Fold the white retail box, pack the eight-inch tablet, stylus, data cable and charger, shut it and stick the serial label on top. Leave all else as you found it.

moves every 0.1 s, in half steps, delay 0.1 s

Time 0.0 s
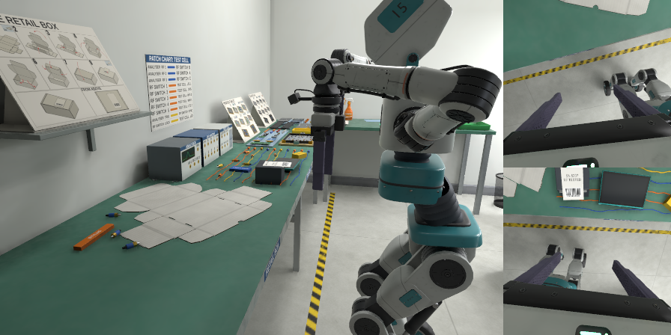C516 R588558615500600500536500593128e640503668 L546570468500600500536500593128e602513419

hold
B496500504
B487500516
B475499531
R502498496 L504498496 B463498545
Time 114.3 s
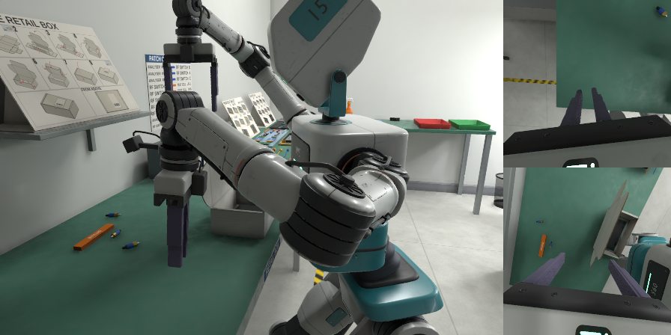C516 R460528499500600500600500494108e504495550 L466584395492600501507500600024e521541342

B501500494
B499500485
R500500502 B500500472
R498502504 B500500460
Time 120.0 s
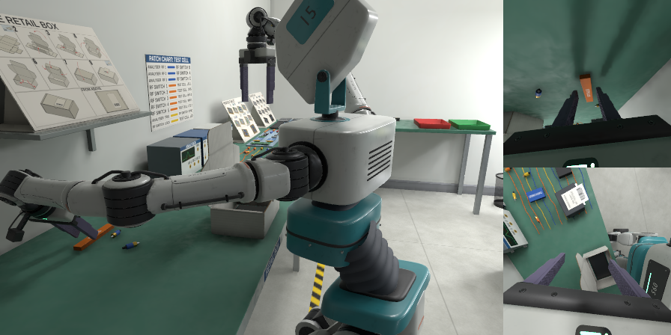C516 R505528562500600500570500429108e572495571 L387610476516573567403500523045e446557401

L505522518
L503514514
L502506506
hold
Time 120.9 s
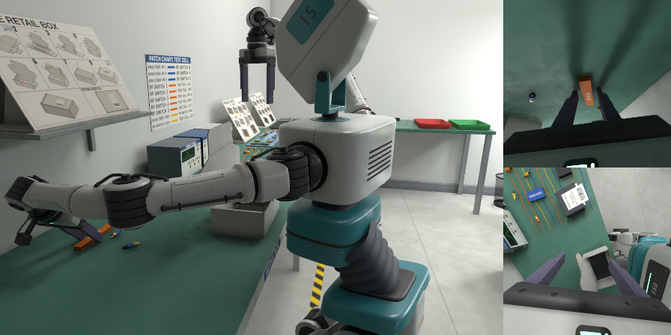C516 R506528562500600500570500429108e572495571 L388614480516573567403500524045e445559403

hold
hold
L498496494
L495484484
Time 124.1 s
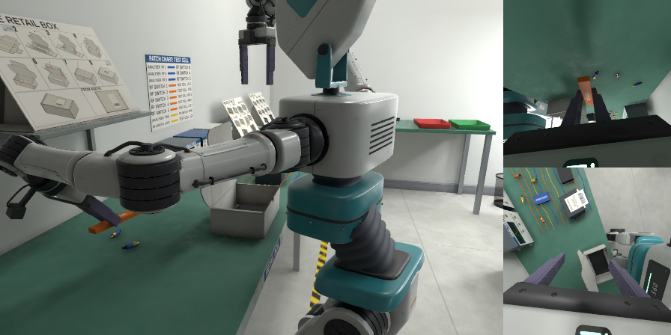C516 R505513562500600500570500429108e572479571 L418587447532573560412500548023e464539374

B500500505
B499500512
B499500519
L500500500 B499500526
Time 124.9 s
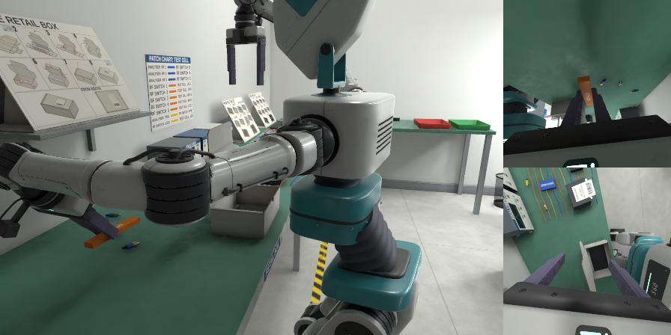C516 R495513553500600500579500438108e562479571 L423587428525573563407500536023e476539362

B497500556
B497500561
B496499565
R498500500 L500500498 B496499569
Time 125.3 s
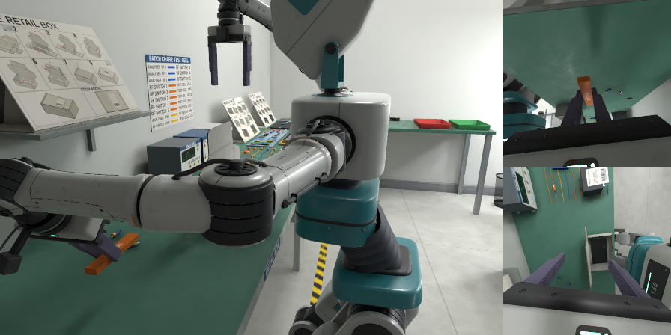C516 R482513538500600500588500453108e546479568 L433587403513573567402500519023e496539348

B496500573
R500500498 B496500577
B495500579
B495500581
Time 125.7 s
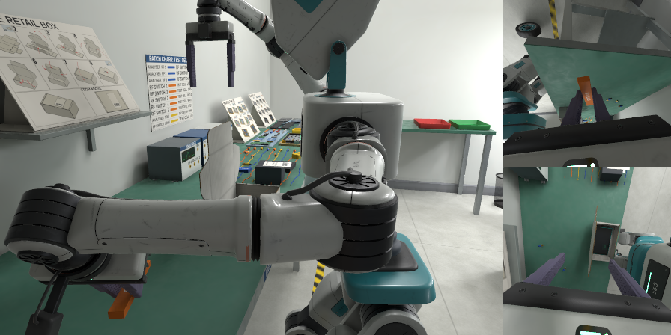C516 R470513517500600500597500474108e526479560 L453587374498573568400500497023e526539335

B495500583
L502500500 B495499584
B495499584
B496499584
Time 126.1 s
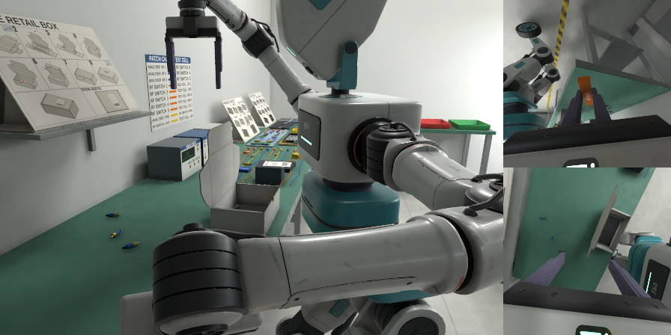C516 R464513490500600500600500499108e506479546 L483587348481573565404500472023e563539328

B496500583
B495500581
R500500500 B495500579
B496499577
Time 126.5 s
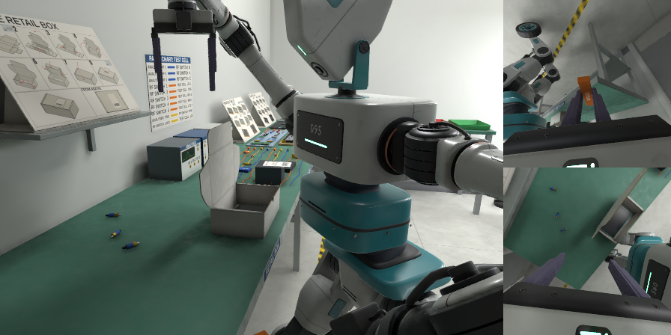C516 R463513463500600500597500524108e490479528 L518587330465573558414500449023e600539331

B496499575
L498500500 B496500571
B496500567
B496500562
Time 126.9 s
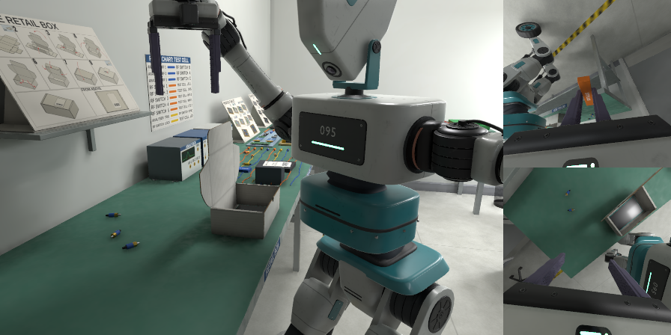C516 R468513440500600500589500545108e480479509 L551587322453573549428500431023e632539342

B497500557
B497500552
L498500500 B497500546
R500500502 B498500540
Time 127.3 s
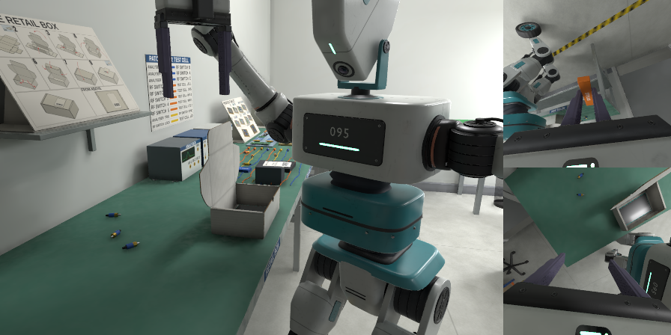C516 R477513422500600500579500561108e476479489 L580587321445573539442500419023e658539358

B498500534
L498500500 B498500528
B499500521
B500500514
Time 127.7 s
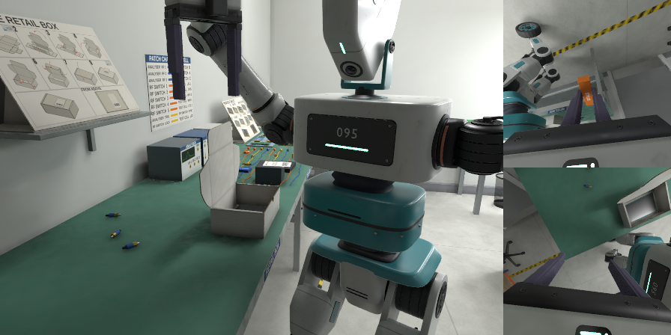C516 R482513415500600500574500567108e475479482 L592587323442573535449500414023e667539365

R498500502 L496500500 B500500507
R498500502 B496500500
B485500495
B471500492
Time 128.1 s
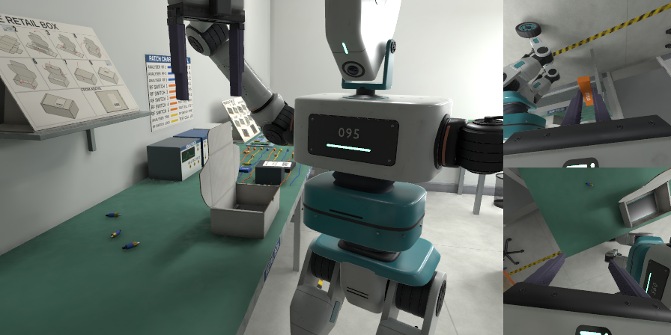C516 R483513414500600500573500568108e475479480 L595587324441573534450500413023e670539367

R504498504 B458500489
L504498502 B448501486
B442501484
B439501484
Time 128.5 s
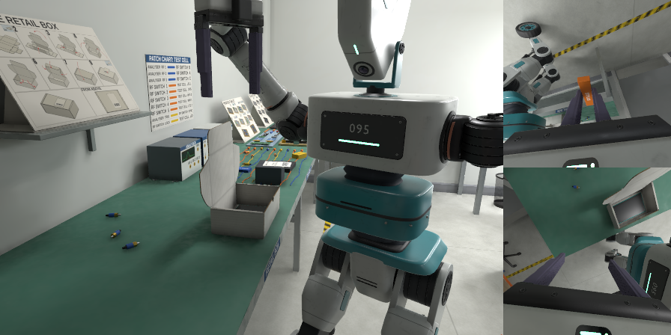C516 R493513432500600500576500566108e486479497 L602587338443573536447500415023e677539377

B441501484
B446501485
B455500488
B467500491
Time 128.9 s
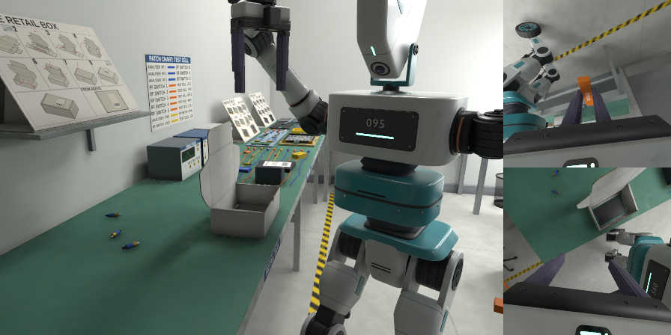C516 R508513456500600500579500562108e504479521 L612587356444573539443500418023e689539392

B480500494
B493500497
B500500494
B502500486
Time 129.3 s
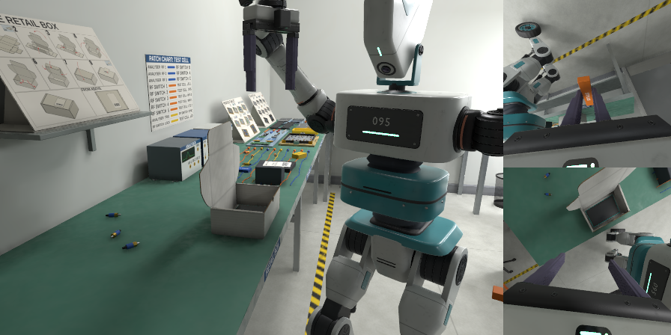C516 R512513463500600500580500560108e511479530 L614587361445573540441500419023e693539397

B501500476
L498498502 B500500467
R500500502 B499500459
B499500451
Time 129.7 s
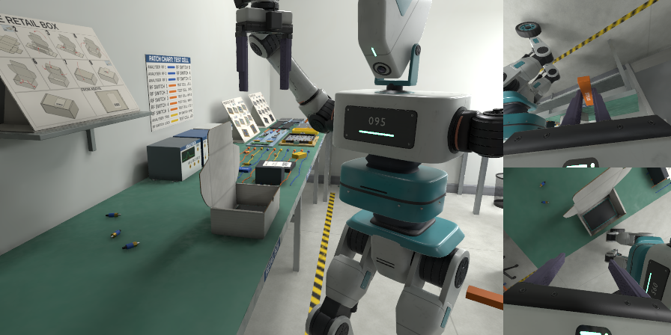C516 R508513472500600500585500552108e513479540 L599587362449573545434500425023e681539390

B499500444
L498500500 B500500437
R500500502 B500500432
B500500427
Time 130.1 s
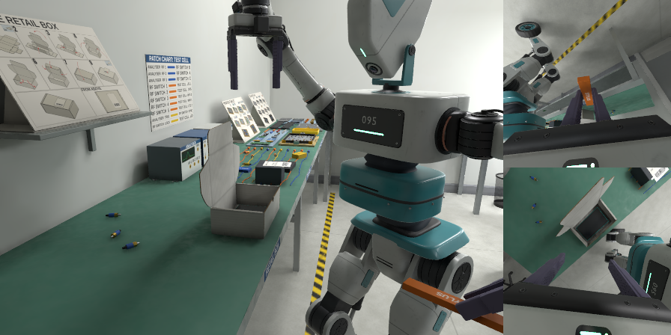C516 R503513490500600500592500538108e518479553 L576587365457573553423500437023e665539381

B500500423
B500500421
B500500420
B500500419
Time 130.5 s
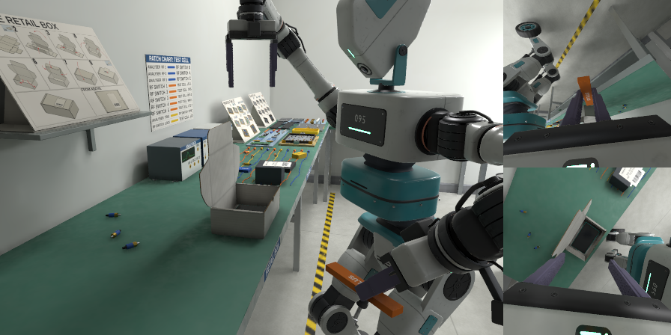C516 R501513516500600500599500516108e530479573 L543587378471573561410500457023e633539372

B500500419
B500500421
B500500424
B500500427
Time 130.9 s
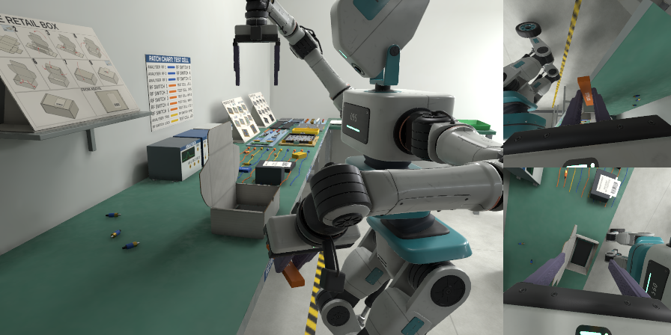C516 R506513542500600500600500491108e548479591 L513587398486573567402500480023e599539371

B500500432
B500500438
B500500444
B500500451
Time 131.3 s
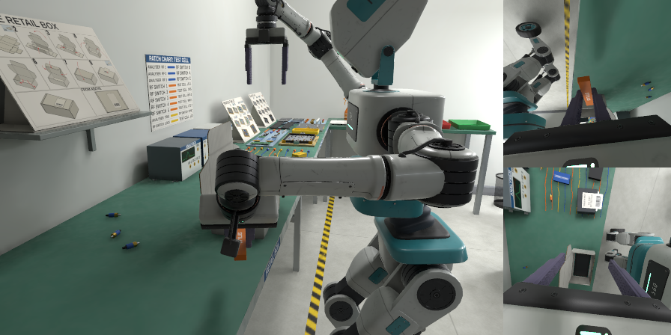C516 R516513564500600500595500469108e570479604 L491587423501573568400500502023e565539378

B500500459
R498500500 L502500498 B500500467
B500500476
R500500498 B500500485
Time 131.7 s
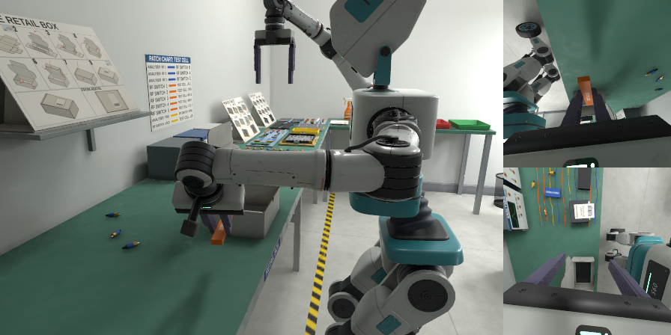C516 R521513574500600500592500460108e579479607 L483587435508574567401500511023e554539383

L500500498
R498500498 L500500498502500500500
L500500498
R500500500
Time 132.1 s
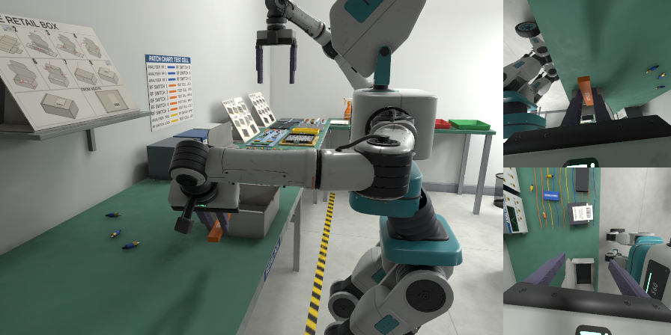C516 R522513575500600500591500459108e581479608 L482587437509573568401500513023e551539384

hold
hold
hold
L511502533500502500500
L525504566500504500500
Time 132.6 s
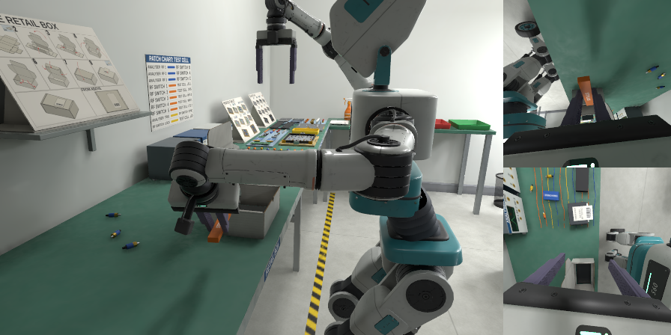C516 R522513575500600500591500459108e581479608 L482587437509573568401500513023e551539384

L533504587500504500500
L537504595500504500500
L538506601502506500500
L538506603502506500500
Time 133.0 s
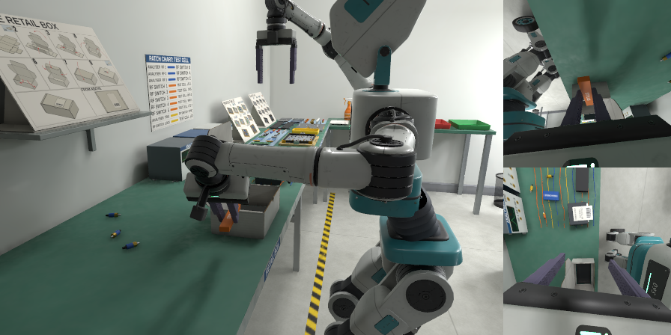C516 R522513575500600500591500459108e581479608 L489588457511574567401500517023e551539384

L536504601502506500500
L536504601502506500500
L538506601
L538506601500504500500e458502523
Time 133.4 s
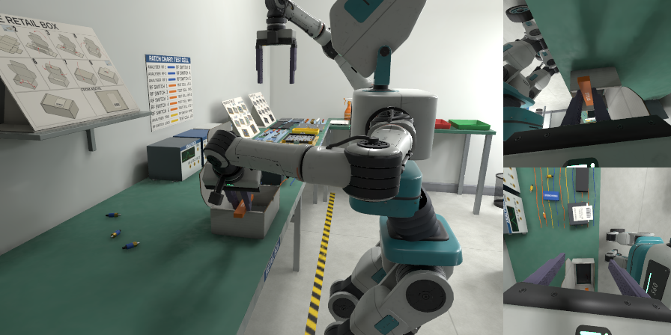C516 R522513575500600500591500459108e581479608 L496589476514573567402500521023e547540386

L538504599500506500500e451498530
L535504595502506500500
L528504578502504500500
L521502558
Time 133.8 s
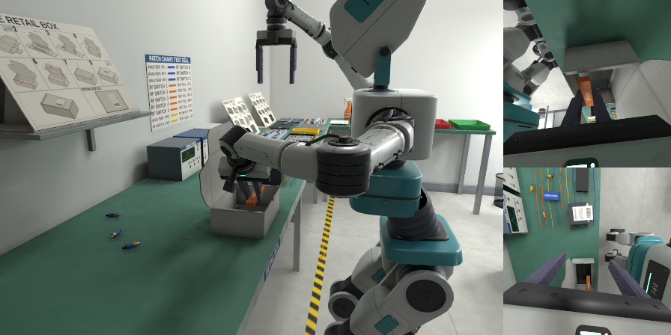C516 R522513575500600500591500459108e581479608 L504591500517573566403500525023e534541394

L512500531
hold
hold
L500500498
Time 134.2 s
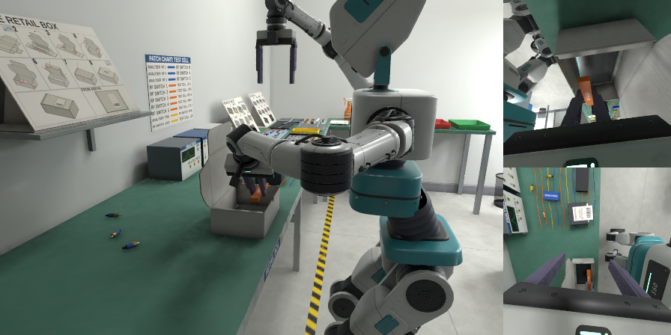C516 R522513575500600500591500459108e581479608 L506591506517573566403500525023e532541396

hold
L500504500500502500500
L500512500
L500528500
